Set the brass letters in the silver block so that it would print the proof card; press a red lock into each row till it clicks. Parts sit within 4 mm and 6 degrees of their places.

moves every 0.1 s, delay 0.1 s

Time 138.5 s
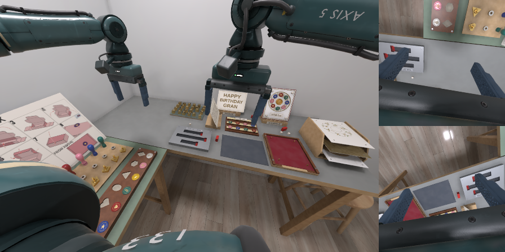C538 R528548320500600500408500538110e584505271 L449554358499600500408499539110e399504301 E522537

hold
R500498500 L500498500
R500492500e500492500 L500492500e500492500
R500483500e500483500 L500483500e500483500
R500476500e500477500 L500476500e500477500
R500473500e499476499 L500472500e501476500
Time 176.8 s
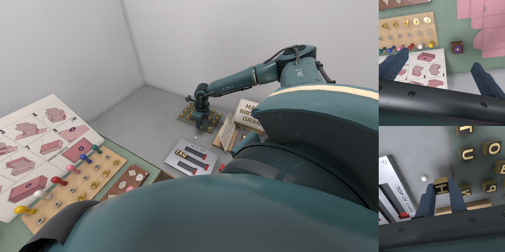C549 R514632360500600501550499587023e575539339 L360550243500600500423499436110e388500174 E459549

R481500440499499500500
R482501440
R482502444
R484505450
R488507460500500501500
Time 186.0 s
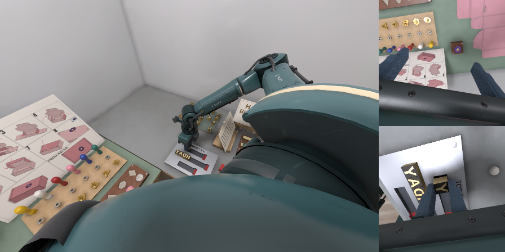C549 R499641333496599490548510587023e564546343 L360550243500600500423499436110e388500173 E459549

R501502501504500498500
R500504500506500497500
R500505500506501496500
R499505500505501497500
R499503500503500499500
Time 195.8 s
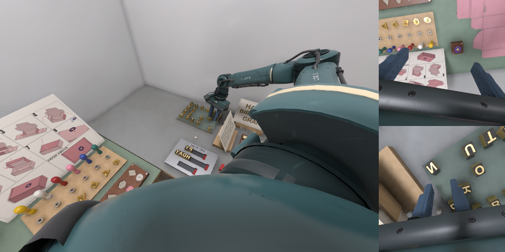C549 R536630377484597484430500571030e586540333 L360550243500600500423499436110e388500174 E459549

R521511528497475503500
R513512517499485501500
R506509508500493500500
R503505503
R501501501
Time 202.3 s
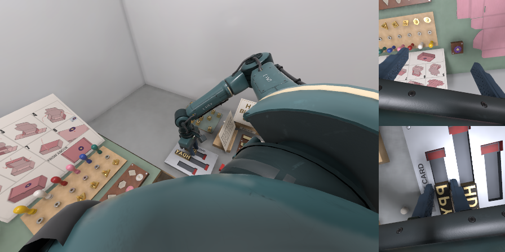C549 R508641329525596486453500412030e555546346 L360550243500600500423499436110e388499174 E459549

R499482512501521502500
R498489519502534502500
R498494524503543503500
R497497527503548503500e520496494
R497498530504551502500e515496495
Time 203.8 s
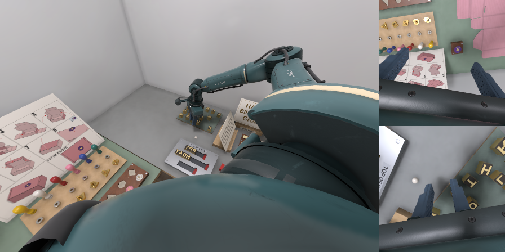C549 R506631371493600498477500597030e569541342 L360549243500600500423499436110e388499174 E459549

R501501528500548495500
R501504524499541497500
R501507518499530498500
R500508510500518499500
R500507504500508499500
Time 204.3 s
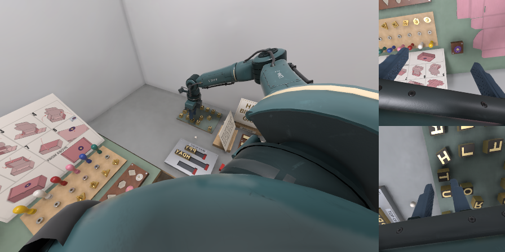C549 R507633383500600500547500588030e561543345 L360549243500600500423499436110e388499174 E459549

R500504501
hold
hold
hold
R500508501
R500516502e492504501
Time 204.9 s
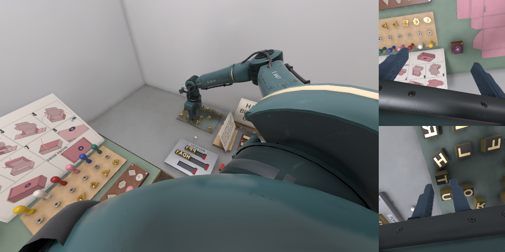C549 R506635384500600500550500586030e560544345 L360549243500600500423499436110e388499174 E459549

R500520501
R500517500
R500511500
hold
hold
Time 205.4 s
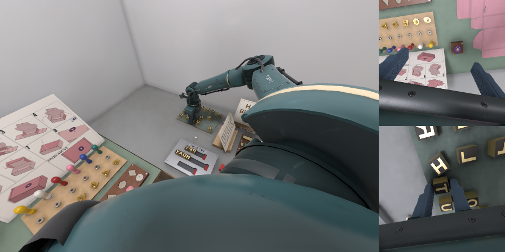C549 R506643384500600500550500586030e556547346 L360550243500600500423499436110e388500173 E459549

R500500500500500500470
hold
hold
hold
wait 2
R500483500
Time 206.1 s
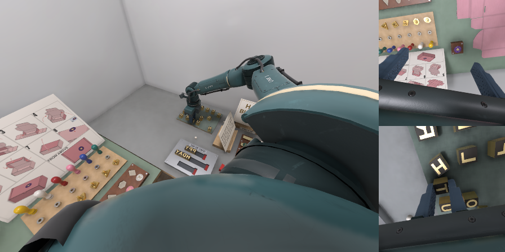C549 R506643384500600500550500586023e556548346 L360550243500600500423499436110e388500174 E459549

R500467497
R500468484
R501483468
R501494455
R500498448500499500500
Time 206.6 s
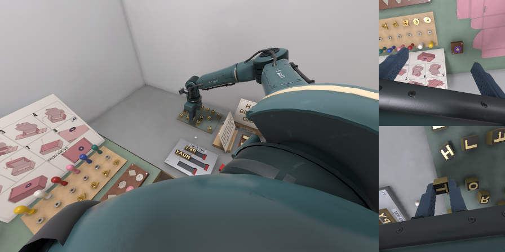C549 R507632375500600500550500586023e565541343 L360550243500600500423499436110e388500174 E459549

R500500442
R500500441
R500501440e508498497
R500501440499499500500
R500501441
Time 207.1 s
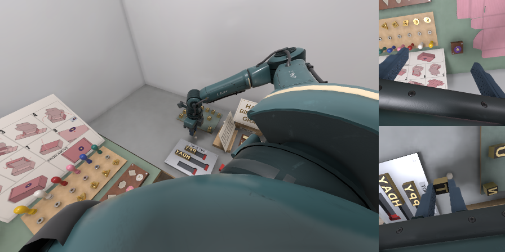C549 R506632345500600501549499587023e572541341 L360550243500600500423499436110e388500174 E459549

R500502443
R500504449
R500507460
R500509475500499500500
R500509487
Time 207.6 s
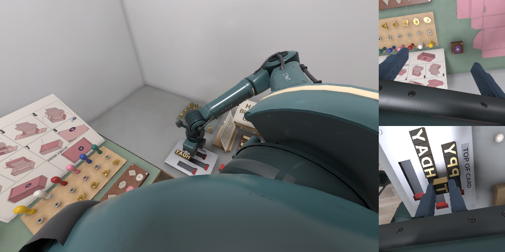C549 R506634321500600500549500587023e569544342 L360550243500600500423499436110e388499174 E459549

R500505495
R500502499
hold
hold
R498506501494500502500
R496512501489501504500
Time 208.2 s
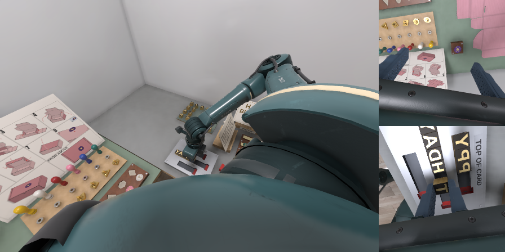C549 R506636317500600500548500588023e567546342 L360550243500600500423499436110e388499174 E459549

R497511502492501504500
R499506501
R501502502500500500500e499497501
R501501502501500499500
R500502501504500498500
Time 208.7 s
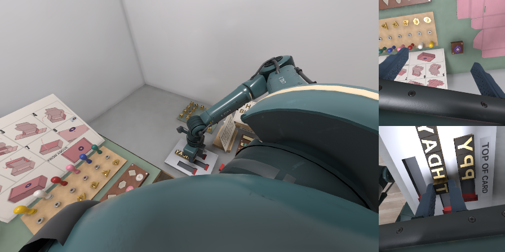C549 R505641318496599490549511587023e568546342 L360550243500600500423499436110e388499174 E459549

R500504500506500496500
R500505500506500497500
R499505500505500498500
R498504500
R498502501
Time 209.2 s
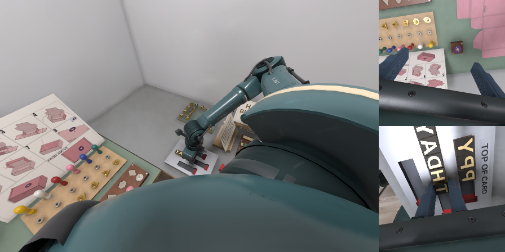C549 R505642318500600499549501587023e564548343 L360550243500600500423499436110e388500174 E459549

R498500501
hold
hold
hold
R500500500500500500510
R500500500500500500507
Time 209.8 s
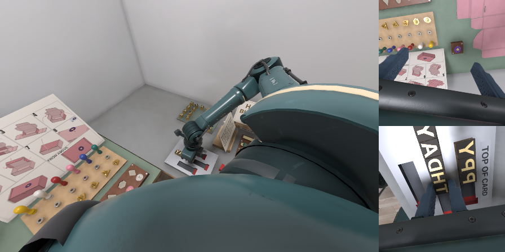C549 R504643318500600499549500587023e562548344 L360550243500600500423499436110e388500174 E459549

hold
hold
R500498500
R500488500
R501479503
